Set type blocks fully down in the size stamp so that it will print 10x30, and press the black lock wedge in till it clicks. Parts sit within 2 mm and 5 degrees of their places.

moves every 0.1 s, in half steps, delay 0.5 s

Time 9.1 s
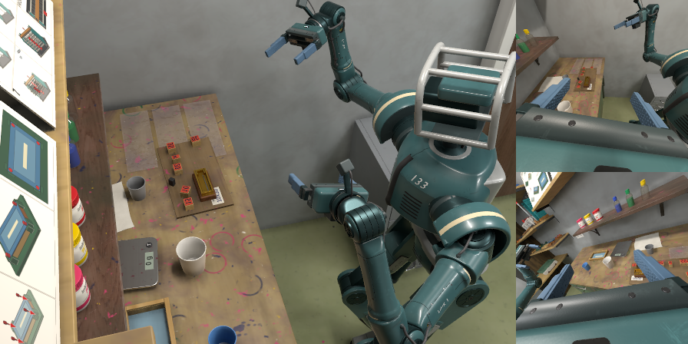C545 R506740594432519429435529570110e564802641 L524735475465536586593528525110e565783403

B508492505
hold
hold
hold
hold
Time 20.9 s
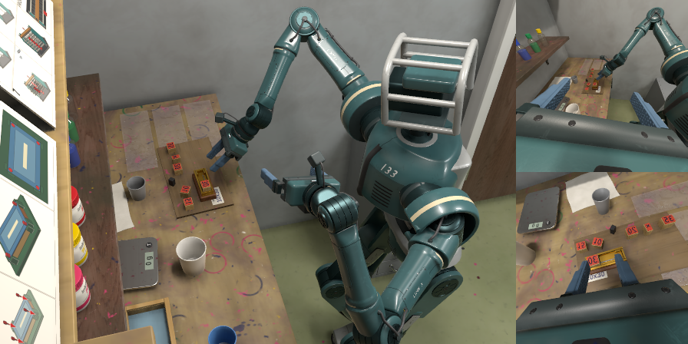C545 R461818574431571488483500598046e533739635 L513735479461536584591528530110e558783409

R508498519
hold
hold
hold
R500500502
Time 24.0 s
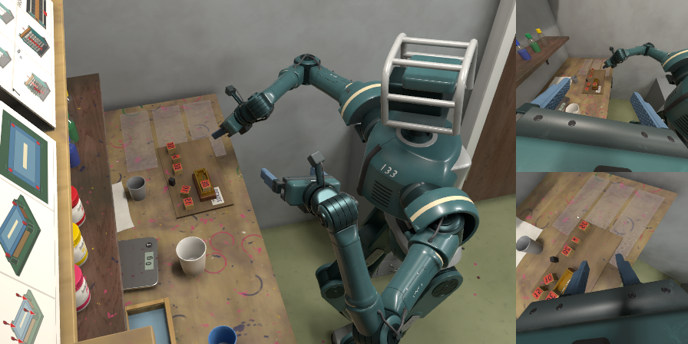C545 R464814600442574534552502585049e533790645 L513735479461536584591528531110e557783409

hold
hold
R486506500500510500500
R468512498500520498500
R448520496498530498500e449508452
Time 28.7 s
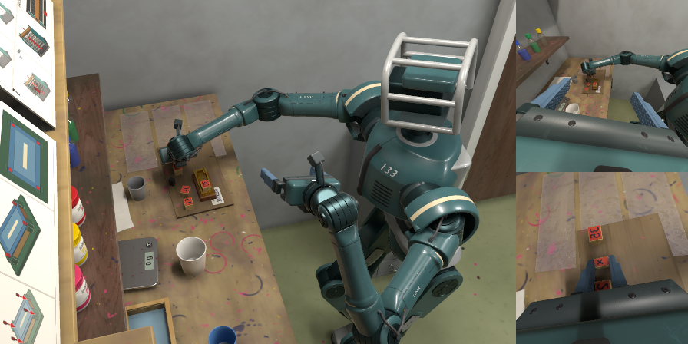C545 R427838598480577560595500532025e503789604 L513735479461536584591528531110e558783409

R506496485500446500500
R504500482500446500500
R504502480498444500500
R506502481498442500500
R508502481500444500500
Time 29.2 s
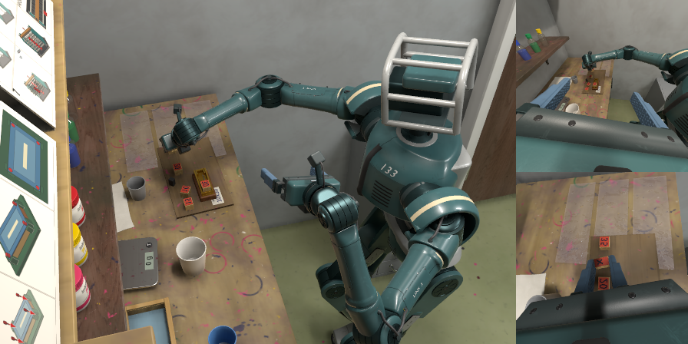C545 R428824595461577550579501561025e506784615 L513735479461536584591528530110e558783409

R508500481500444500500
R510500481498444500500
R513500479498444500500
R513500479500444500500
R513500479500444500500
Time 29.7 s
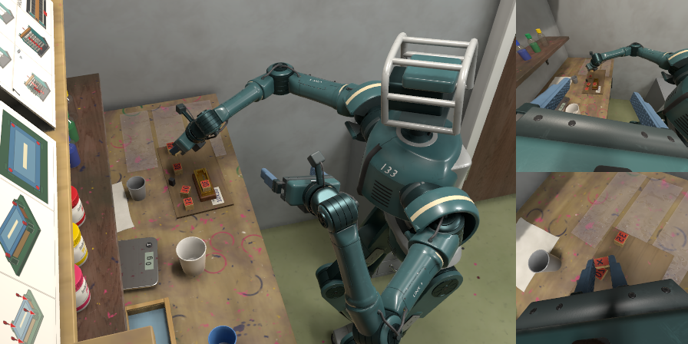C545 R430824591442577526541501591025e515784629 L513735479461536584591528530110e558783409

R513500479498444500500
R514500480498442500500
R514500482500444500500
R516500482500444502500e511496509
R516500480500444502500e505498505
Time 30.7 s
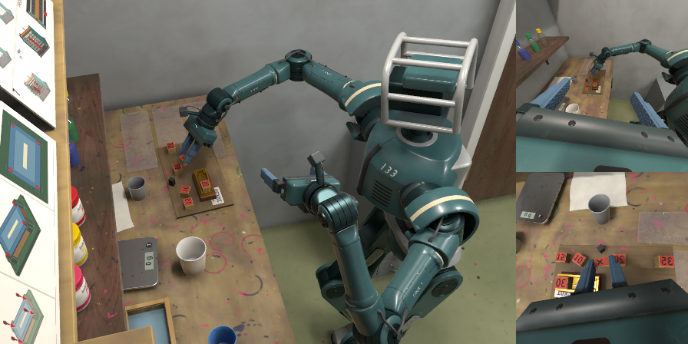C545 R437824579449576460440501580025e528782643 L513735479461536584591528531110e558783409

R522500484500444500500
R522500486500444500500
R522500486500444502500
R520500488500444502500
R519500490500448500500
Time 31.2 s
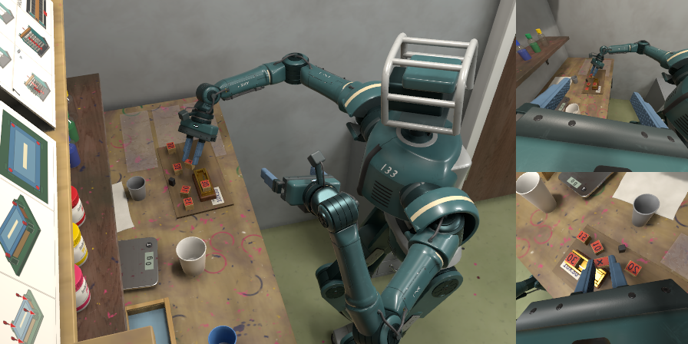C545 R443824574480576438405501531025e524784639 L513735479461536584591528531110e557783409

R517506492500456500500
R511514495500470500500
R506518499500484500500
R502516500
R500510500
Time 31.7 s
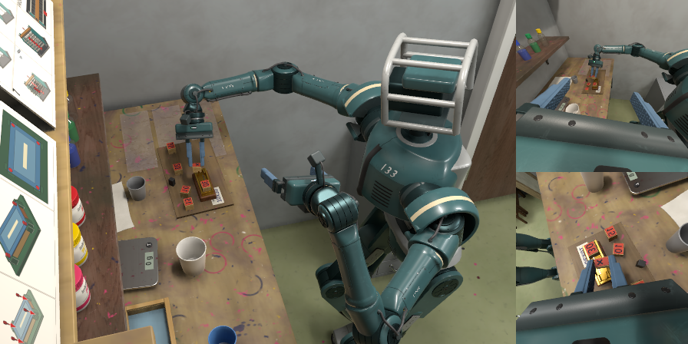C545 R449824571511575435401500484025e515786629 L513735479461536584591528531110e557783409

hold
R500502500
hold
hold
hold
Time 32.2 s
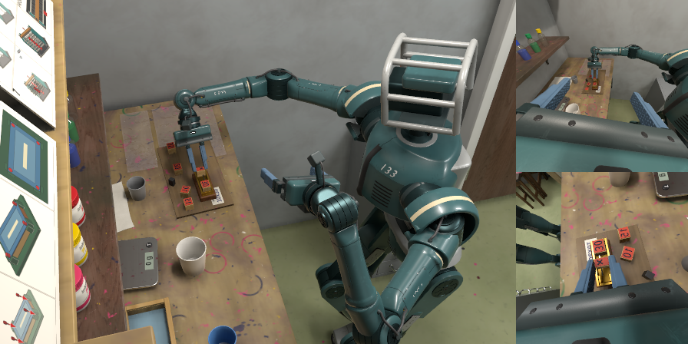C545 R450828571520575437405500470025e512788624 L513735479461536584591528531110e557783409

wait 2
R505502493502500500500
R510506483
R510508481502500502500
R510510483
R507510489
R502510496
R500512500
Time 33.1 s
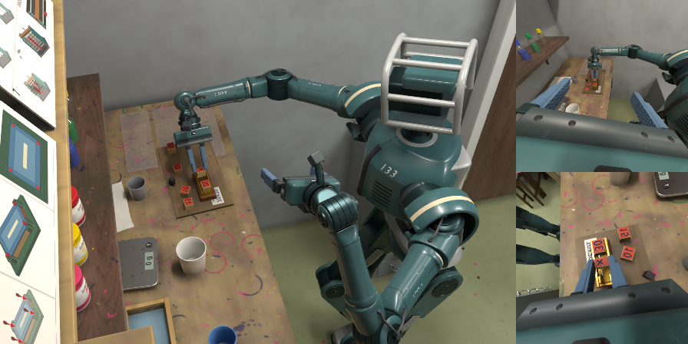C545 R451828569520576438405500470025e512788625 L513735479461536584591528531110e557783409

R500514500
R500516500
R500516500
hold
hold
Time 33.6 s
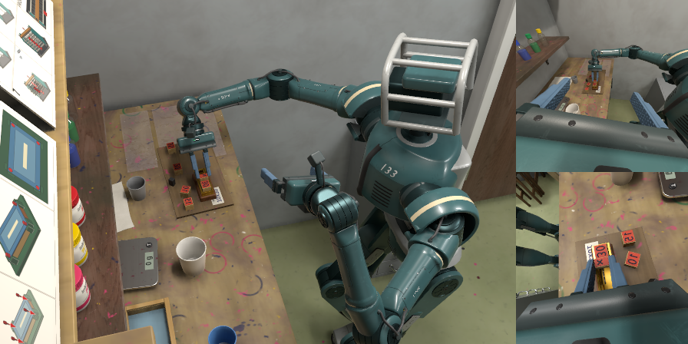C545 R453831566519577438405499470025e513789626 L513735479461536584591528531110e557783409

hold
R500502500500500500514
R500498500500500500509
R500482502
R498462504
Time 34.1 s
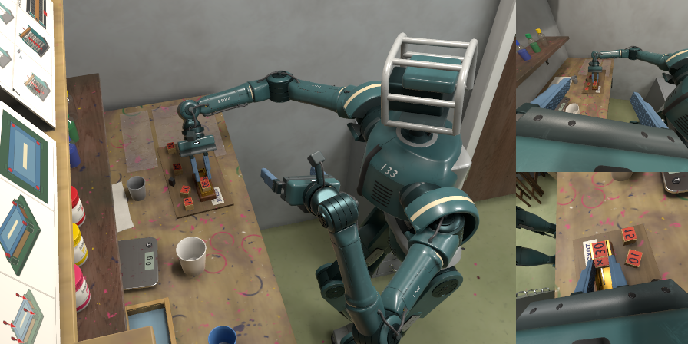C545 R453834566519576438405499470025e513790625 L513735479461536584591528531110e557783409

R491446505502506500500
R482442502506516501509
R466468496510532501500
R453504490514546502515
R449522488516550500500e496488496
R453528484516546502500
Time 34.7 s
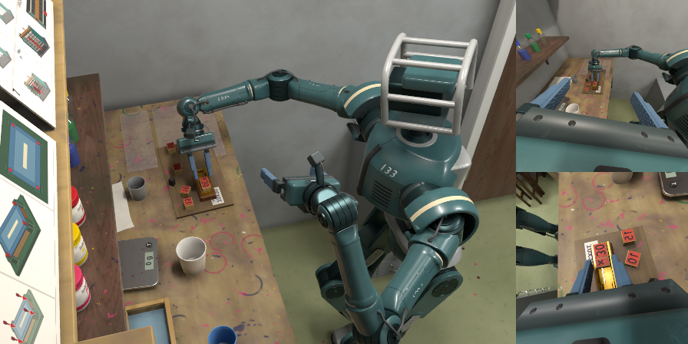C545 R452828567518577438404499471034e513788626 L513735479461536584591528531110e557783409

R469534486510530501500
R487536490504514500500
R495528493
R498516496
R500508498
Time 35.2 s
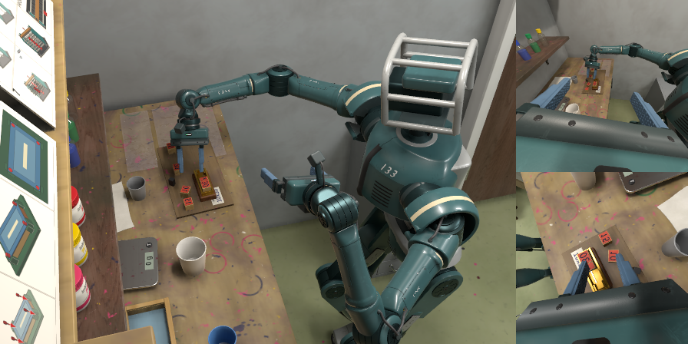C545 R440826565494584447401500511049e512784625 L513735479461536584591528531110e557783409

hold
hold
hold
hold
hold
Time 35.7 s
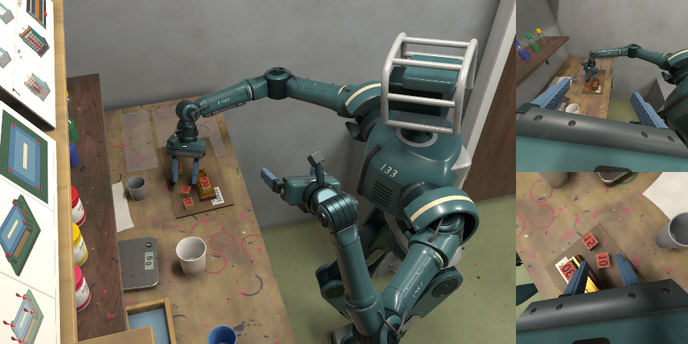C545 R438833563491585449401500517049e511786623 L513735479461536584591528531110e558783409

hold
R498508496500502500493
R497514492500504500487
R495518489
R497518492500504500500
R498516496
R500514498
R500514500
R500512500
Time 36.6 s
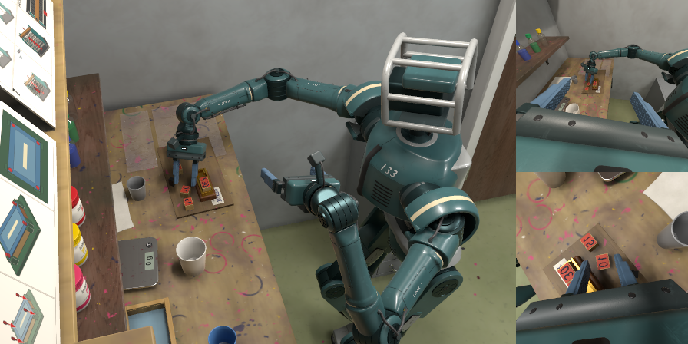C545 R438835561490585449402500518037e511787622 L513735479461536584591528531110e558783409

R500510500
R500510500
hold
hold
hold
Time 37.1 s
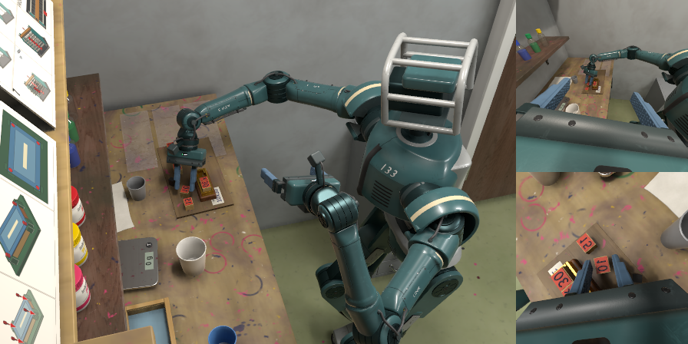C545 R438839561489585449402500520036e511789622 L513735479461536584591528531110e558783409

R502500498500500500496
hold
R502500500
R502500500500500500483
R500500500
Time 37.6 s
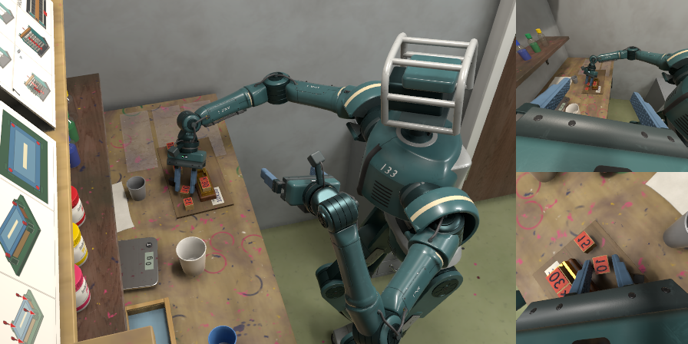C545 R438841561489585449402500520036e511789622 L513735479461536584591528531110e558783409

hold
hold
R500496500
R500482500
R500462500
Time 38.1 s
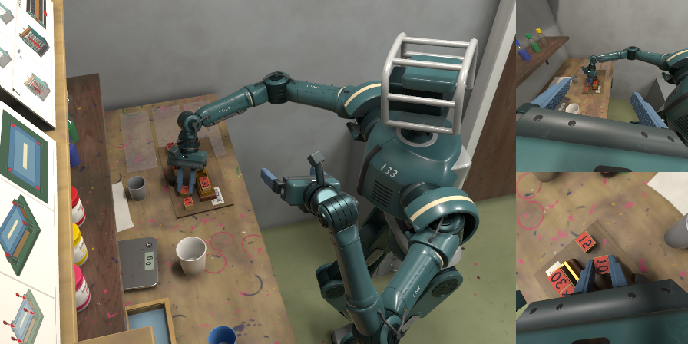C545 R438841560489585449402500520025e511789622 L513735479461536584591528531110e558783409

R500438500500504500500
R500426500500512500500
R502444500500528500500
R504470500500544498500
R502488502500552498500
R504496502500554500500
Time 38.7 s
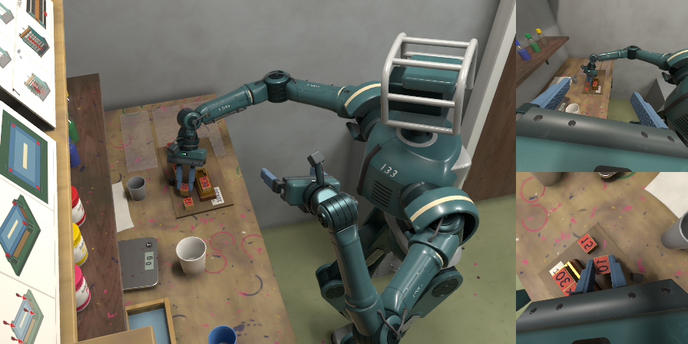C545 R438832560489585449402500521025e511786623 L513735479461536584591528531110e558783409

R504500502500554500500
R505500505500556500500
R505500505500556500500
R505500505500554500500
R505500505500554500500e493486493
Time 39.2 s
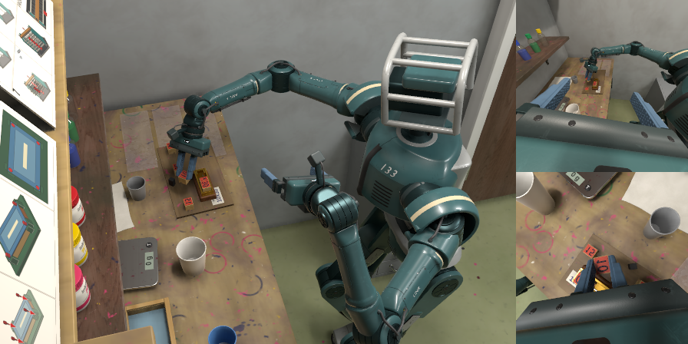C545 R438824561472586456415500553025e515781629 L513735479461536584591528530110e558783409

R507500505500556500500
R507500505500556500500
R509500505500556500500
R509500505500556500500
R509500507500556500500
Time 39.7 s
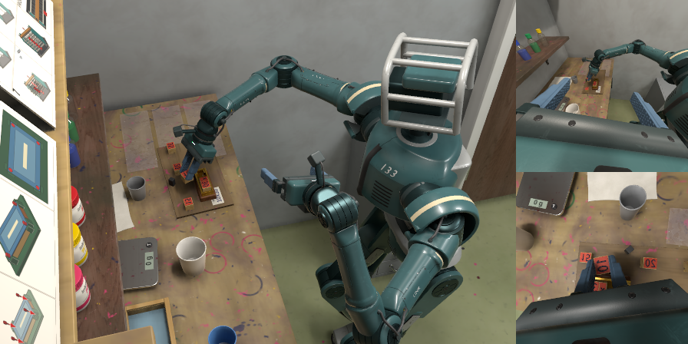C545 R440824562454586476454500589025e515779630 L513735479461536584591528531110e557783409

R511500507500554500500
R511500505500554500500
R511500505500556500500
R513500506500556500500
R516500504500554500500
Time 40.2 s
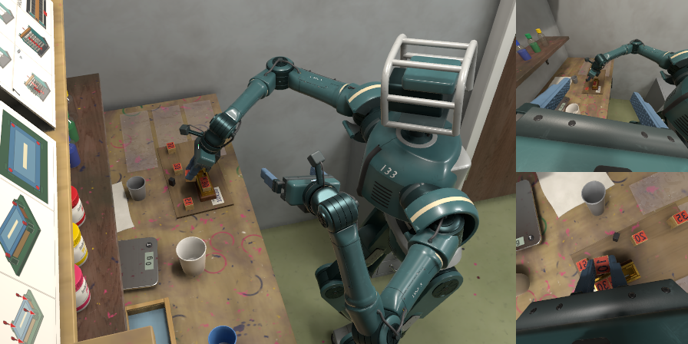C545 R443824564448585505510500599025e511778624 L513735479461536584591528531110e557783409

R516500504500554500500
R514500504500554500500
R514500504500554500500e486494464
R516500502500552500500e488486466
R514500502500546500500e489476471
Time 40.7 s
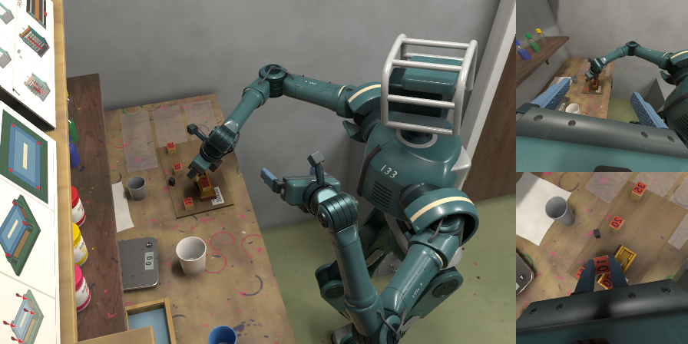C545 R446824565456585528555500584025e505779614 L513735479461536584591528531110e557783409

R512502501500536500500e493474477 Le502498498
R508500501500526500500e496476483
R504502500500514500500e497488490
R502504500498506500500
Re500494500
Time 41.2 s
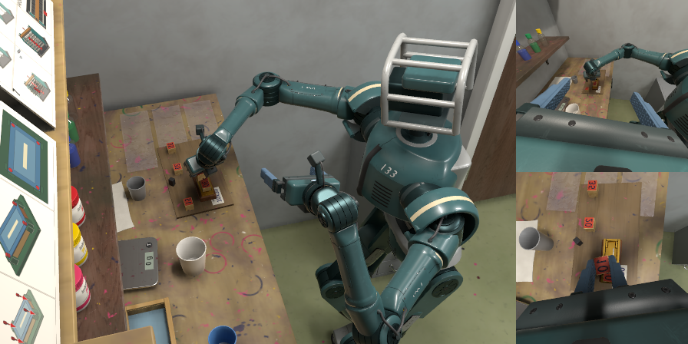C545 R450824566476586546589500546025e502776605 L513735479461536584591528531110e558783409

hold
R498498498500500500500
R500500500
hold
hold
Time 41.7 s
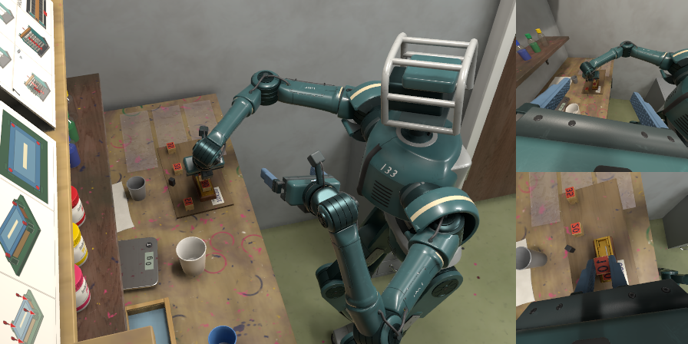C545 R452825566484586549595500530025e501773602 L513735479461536584591528530110e558783409

hold
R496502518e505490513
R494506536e509482525
R493510541e511490529
R496516534
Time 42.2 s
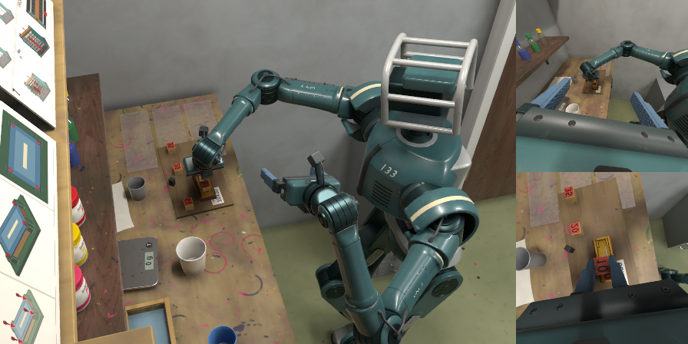C545 R452825566484586549595500530025e501773602 L513735479461536584591528531110e558783409

R498520514500502500500
R502520496
R503518492
R500514496
R500514498
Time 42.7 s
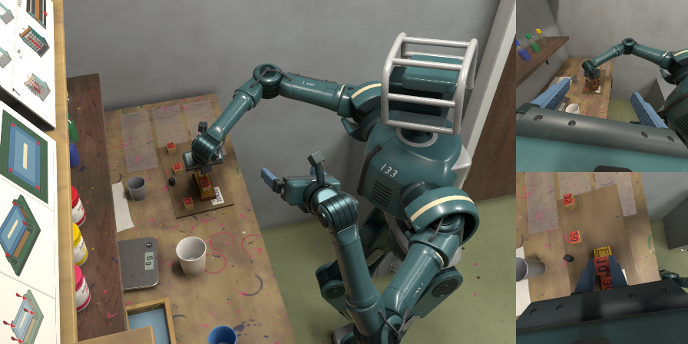C545 R450828574484586549595500530025e503771608 L513735479461536584591528531110e558783409

R500514500
R500514500
R502516500
R502510500
hold
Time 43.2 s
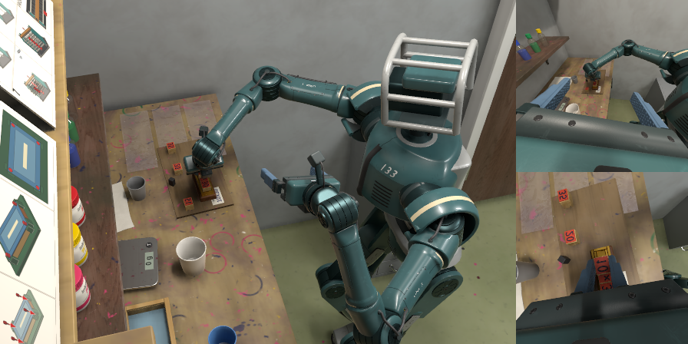C545 R451832573485586549596500529025e502773607 L513735479461536584591528531110e558783409

hold
R500502500498500500514
R500498500498500500509
R500482500500500500500
R500464496
R498446496500496500500
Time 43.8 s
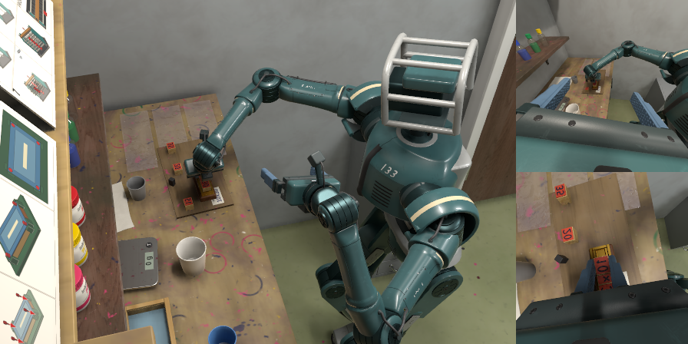C545 R451834573484586549596501529025e502774606 L513735479461536584591528531110e558783409

R496438496500490500500
R488458501502472502500
R479484504502454504500
R475500507502448504500
R475502507502448504503
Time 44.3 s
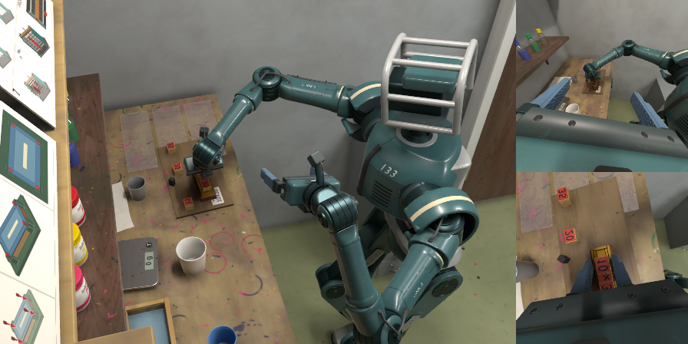C545 R451827573483586548595501531034e503771607 L513735479461536584591528531110e558783409

R475504505501446506500
R475504503501446506500e523496543
R477504503502448504500
R479502504502448504500
R479504504500446504500
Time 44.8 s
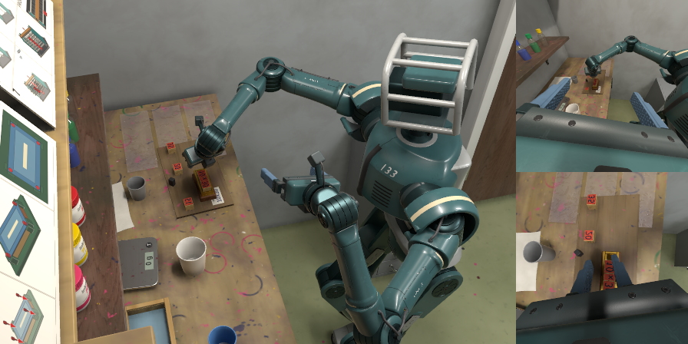C545 R445822574463584539576503565037e506768615 L513735479461536584591528530110e558783409

R479504504499446506500
R479504504501446506500
R480504502502446504500
R482502502502448504500
R484504502502446504503
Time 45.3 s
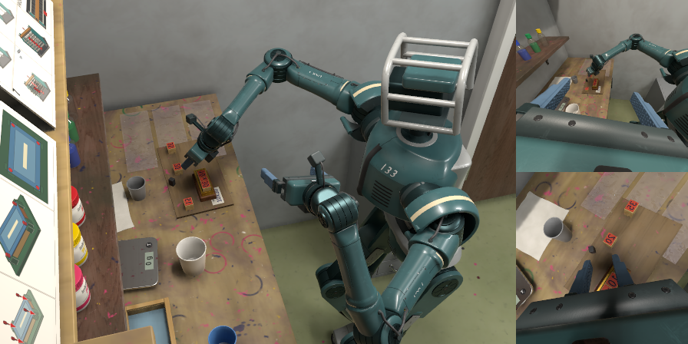C545 R440823574446582518538505592037e513769627 L513735479461536584591528531110e558783409

R484506502500446504500
R483504504499446506500e514500514
R485502504501446506500e509502509
R486504502501448506500
R486518500502450504500
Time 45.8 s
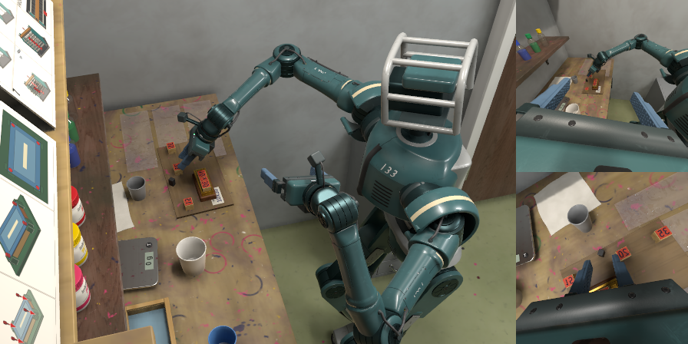C545 R434824575440579486482504598040e520772635 L513735479461536584591528531110e558783409

R484528496502456504500
R489534495502474504500
R493534493
R497524494
R498516498
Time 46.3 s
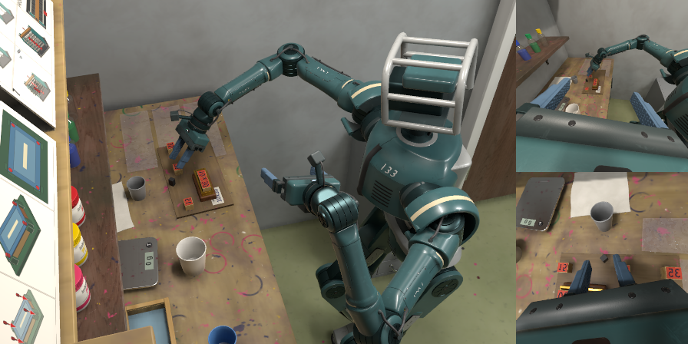C545 R430825576449577461441502581040e521775636 L513735479461536584591528530110e558783409

hold
hold
R500500500
hold
hold
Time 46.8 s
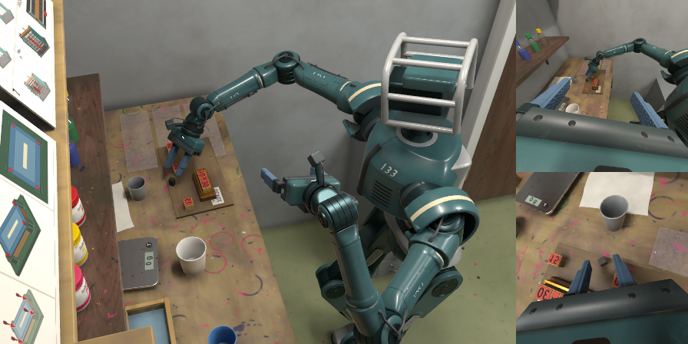C545 R427833575454576453429500570040e518779634 L513735479461536584591528531110e558783409

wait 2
R500500500500490500500
R500500500500482498500
R500500498500474498500
R498500498500468500500
R500500500500472500500
R500500498500480500500
